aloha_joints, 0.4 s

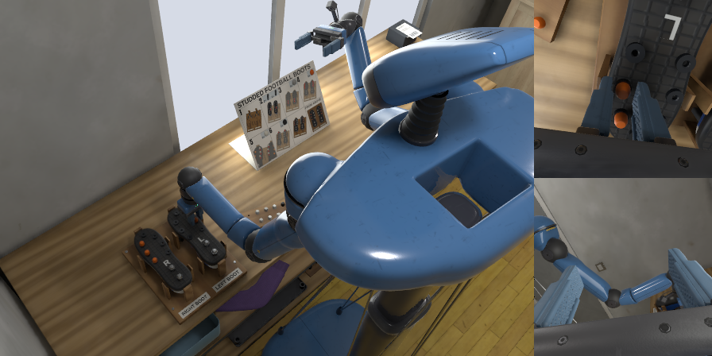R joints 17 47 80 117 -110 148, 565 -167 1445, -26 96 13, 93 29 -24, 94. L joints 10 17 83 0 -100 -2, 536 299 933, 0 0 -100, -15 99 0, 25. Torso joints 809. Base. Camera -356 683 2388, 49 -38 -79, -57 -82 4
[0.181, 0.304, 1.440, 0.000, -1.746, -0.030, 0.26, 0.294, 0.827, 1.393, 2.036, -1.921, 2.588, 1.00, 0.809, 0.000, 0.000, 0.000]

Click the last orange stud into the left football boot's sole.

[0.179, 0.307, 1.470, 0.000, -1.779, -0.029, 0.26, 0.294, 0.827, 1.393, 2.037, -1.921, 2.589, 1.00, 0.809, 0.000, 0.000, 0.000]
